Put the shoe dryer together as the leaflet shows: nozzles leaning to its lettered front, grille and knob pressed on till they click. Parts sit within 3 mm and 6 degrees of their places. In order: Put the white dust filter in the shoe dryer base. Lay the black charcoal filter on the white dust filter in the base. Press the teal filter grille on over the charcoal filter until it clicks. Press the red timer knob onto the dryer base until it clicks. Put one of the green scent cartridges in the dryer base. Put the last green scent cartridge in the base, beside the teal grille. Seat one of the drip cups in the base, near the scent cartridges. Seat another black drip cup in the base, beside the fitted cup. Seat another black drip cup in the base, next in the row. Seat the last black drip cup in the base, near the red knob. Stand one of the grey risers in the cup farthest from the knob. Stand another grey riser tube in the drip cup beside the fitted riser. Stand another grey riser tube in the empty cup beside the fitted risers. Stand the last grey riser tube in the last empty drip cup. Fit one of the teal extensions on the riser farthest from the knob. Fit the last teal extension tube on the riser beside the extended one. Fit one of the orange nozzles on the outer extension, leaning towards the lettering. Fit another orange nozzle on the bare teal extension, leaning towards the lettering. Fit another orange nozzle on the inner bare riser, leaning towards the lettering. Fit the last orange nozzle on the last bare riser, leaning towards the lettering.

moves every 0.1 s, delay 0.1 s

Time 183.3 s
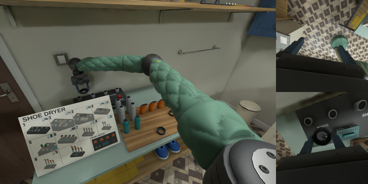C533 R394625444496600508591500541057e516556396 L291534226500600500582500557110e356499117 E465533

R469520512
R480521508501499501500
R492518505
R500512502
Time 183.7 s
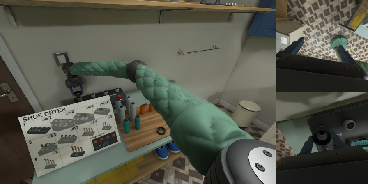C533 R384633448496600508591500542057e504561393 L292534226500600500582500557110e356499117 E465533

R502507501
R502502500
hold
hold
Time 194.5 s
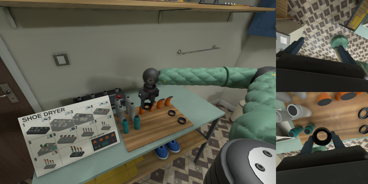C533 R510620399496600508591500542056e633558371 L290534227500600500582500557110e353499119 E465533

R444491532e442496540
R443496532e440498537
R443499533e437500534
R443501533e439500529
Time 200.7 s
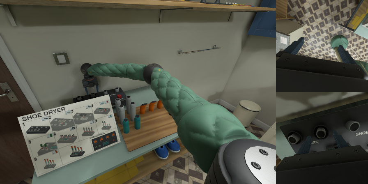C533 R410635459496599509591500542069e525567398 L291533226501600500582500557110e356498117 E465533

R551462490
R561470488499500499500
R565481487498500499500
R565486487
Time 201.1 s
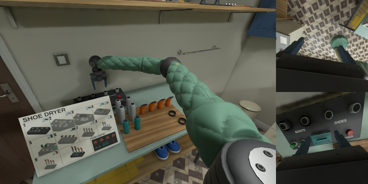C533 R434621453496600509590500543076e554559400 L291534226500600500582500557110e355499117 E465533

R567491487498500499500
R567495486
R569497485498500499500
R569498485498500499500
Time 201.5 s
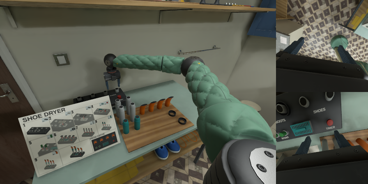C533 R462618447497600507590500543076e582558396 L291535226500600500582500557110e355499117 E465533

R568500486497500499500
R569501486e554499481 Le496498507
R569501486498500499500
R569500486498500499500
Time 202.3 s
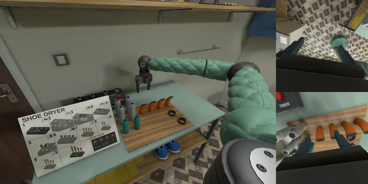C533 R515618435499600504590500543076e625558376 L290534226500600500582500557110e354499118 E465533

R566507486498500499500
R564510486
R564516486
R561523487499501499500
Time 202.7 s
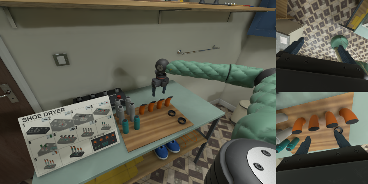C533 R543623429499600501590500543076e645559359 L290534226500600500582500557110e353499118 E465533

R556529488e527502468
R545535490499500499500e518503476
R532539493e509503486
R518536496e502502496
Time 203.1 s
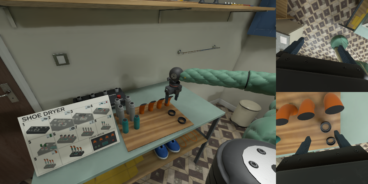C533 R566638425500600500590500543076e658558342 L290533227500600500582500557110e353498119 E465533

R509531497e498502502
R504523498e496501504
R502515499e496501505
R501506499e496501504
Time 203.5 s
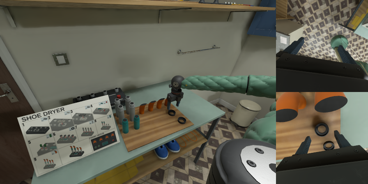C533 R568649424501600500590500543076e659559342 L290533227500600500582500557110e353499119 E465533

Re498501503
R500498499
R500499499
hold
hold
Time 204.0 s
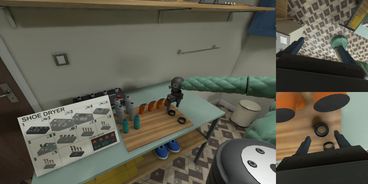C533 R568650424501600500591499543076e658559343 L290534227500600500582500557110e353499119 E465533

R500499499
R499499499
hold
hold
hold
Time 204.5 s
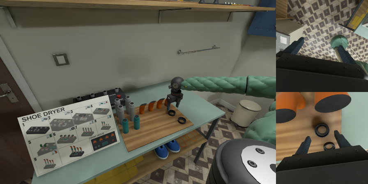C533 R568650424501600500591499543076e658559343 L290534227500600500582500557110e353499119 E465533

R501509499500500501500
R501519500
R501523500
R500521499
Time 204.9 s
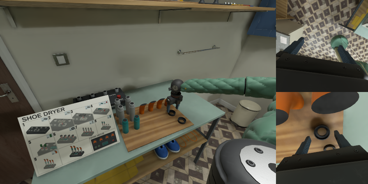C533 R568656424500600500591500542076e657560344 L290534227500600500582500557110e353499119 E465533

R500517499
R501510499
R501504499
hold
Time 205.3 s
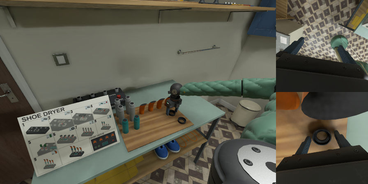C533 R568663424500600500591500543076e656560346 L290534227500600500582500557110e353499119 E465533

hold
R500498499500500500470
hold
R500499499
hold
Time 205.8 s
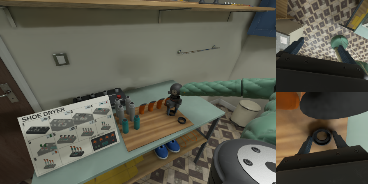C533 R568663424500600500591500543057e656560346 L290534227500600500582500557110e353499119 E465533

hold
hold
R500495499
R500489499
R500478499
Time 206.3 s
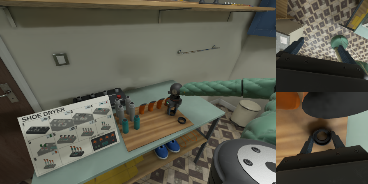C533 R568661424500600500590500543056e656560345 L290534227500600500582500557110e353499119 E465533

R500467500
R495453501
R487443503
R474443508
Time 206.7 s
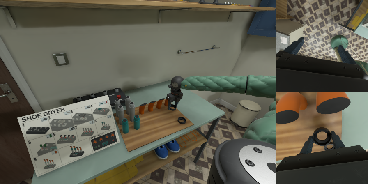C533 R567646424500600500591500542056e658559343 L290533227500600500582500557110e353499119 E465533

R461450513
R449465516
R441478519e459500546 Le498499503
R438490520
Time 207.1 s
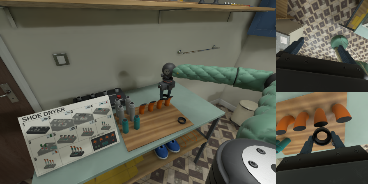C533 R549628431500600500590500543056e651559353 L290534227500600500582500557110e353498119 E465533

R435493521
R435498519
R436499519e445499542
R437499519
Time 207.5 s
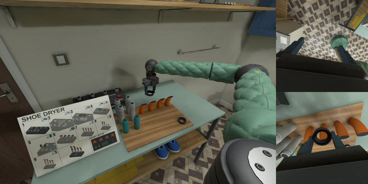C533 R521626440500600499591500543056e631559371 L290534226500600500582500557110e354499118 E465533

R437498520
R437499520
R437499521
R438499520e435501526
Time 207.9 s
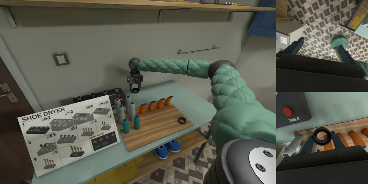C533 R490626450500600499591500542056e601560390 L290534226500600500582500557110e354499118 E465533

R438500520e432501523
R437500520e429503520
R437501520e428503516
R439502520
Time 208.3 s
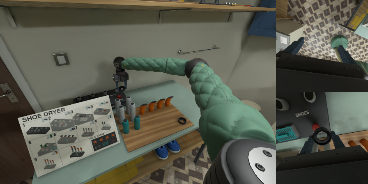C533 R467628458500600499591500543056e581560396 L290534226500600500582500557110e355499117 E465533

R439503521
R446504519
R452507516
R463510513
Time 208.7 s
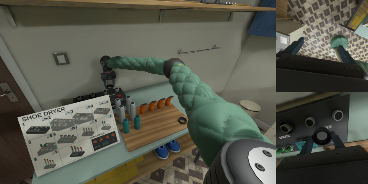C533 R439629468500600499591500543056e547561400 L291534226500600500582500557110e355498117 E465533

R473513510
R488513506
R497512502
R502506500
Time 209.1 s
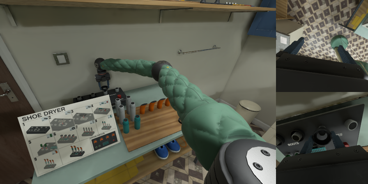C533 R431635471500600500591500543056e537565400 L291533226500600500582500557110e356498117 E465533

hold
R502499500
hold
hold
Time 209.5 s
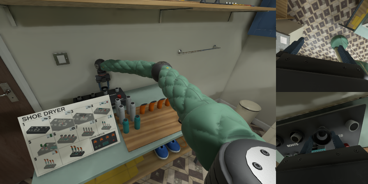C533 R431636471500600500590500543056e536565400 L291533226500600500582500557110e355499117 E465533

hold
hold
hold
R503498500
R503498500
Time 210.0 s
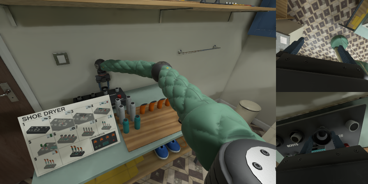C533 R431636471500600500591500543056e537565400 L291533226500600500582500557110e356498117 E465533

hold
R502499499
hold
hold
R501503499
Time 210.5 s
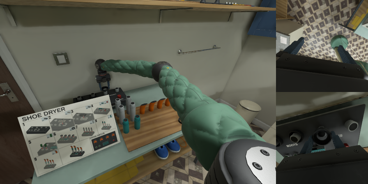C533 R432636471500600500591500543056e537565400 L291533226500600500582500557110e356498117 E465533

R500508499
R500510499
R501509499
R502509500
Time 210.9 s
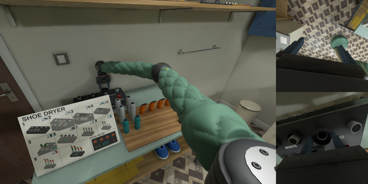C533 R431640471500600500591500543057e536567399 L291533226500600500582500557110e356498117 E465533

R502509500
R501509499
R501509499
R502509499
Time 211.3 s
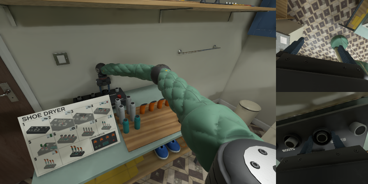C533 R431644471500600500591500542056e536569399 L291533226500600500582500557110e356498117 E465533

R502507499
R501503499
R501500499
hold
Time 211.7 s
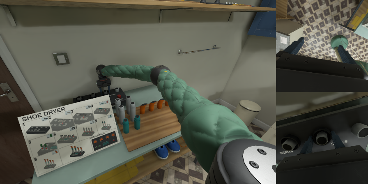C533 R431647471500600500591500542056e535570399 L291533226500600500582500557110e356498117 E465533

hold
R502499500500500500513
hold
hold
hold
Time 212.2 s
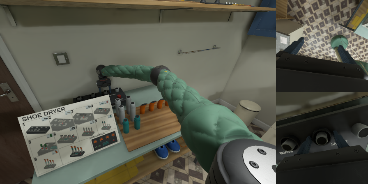C533 R432647471500600500591500542069e535571399 L291533226500600500582500557110e356498117 E465533

R501493499
R501483499
R506470498
R514459494
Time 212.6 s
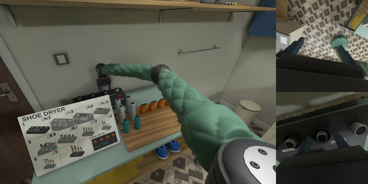C533 R432641470500600500590500543069e537567399 L291533226500600500582500557110e356498117 E465533

R527454489500500500507
R541458483
R553466479e553484500
R558477476e557488497
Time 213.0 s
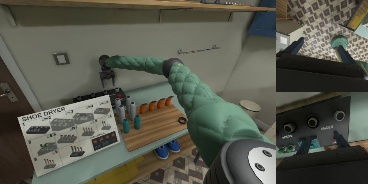C533 R445625465500600501590500543077e552561400 L291533226500600500582500557110e356499117 E465533

R560484474
R562491473
R563493473
R563497473
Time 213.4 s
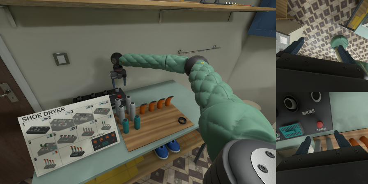C533 R469619454500600501590500543076e579557397 L291534226500600500582500557110e355499117 E465533

R564499473
R562501474e553501479
R563501474e553500476
R562501474e552501473
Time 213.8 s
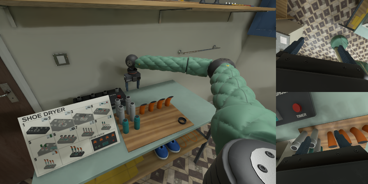C533 R498620441500600501590500543076e612557384 L290534226500600500582500557110e354499118 E465533

R564503473e553503469
R563502473e550503467
R563502473e548503464
R563502473e547502460
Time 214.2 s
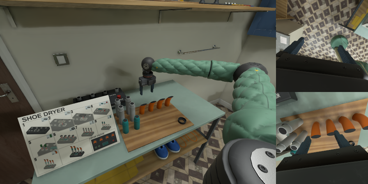C533 R521620430500600501590500543076e630558372 L290534226500600500582500557110e354499118 E465533

R561503474
R563506473
R561509473
R561512474
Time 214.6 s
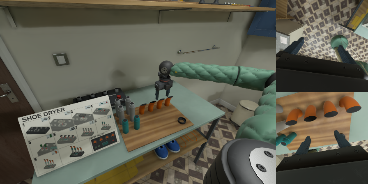C533 R551623417500600500590500543076e656558347 L290534226500600500582500557110e353499119 E465533

R558516475e531502453
R555523476e528503454 Le497500505
R549529479e522502459
R538533483e515499471
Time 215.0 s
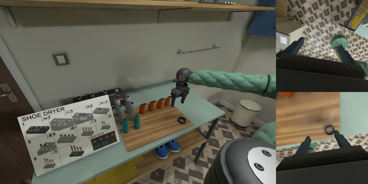C533 R574633408500600500590500543076e668559326 L290533227500600500582500557110e353499119 E465533

R526535488
R515533492
R507526497
R503519498
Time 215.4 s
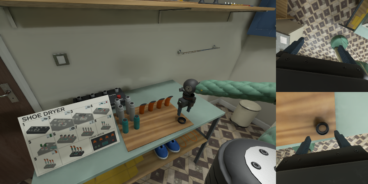C533 R582647404500600500590500543076e670558321 L290533227500600500582500557110e353499120 E465533

R501511499
hold
hold
hold
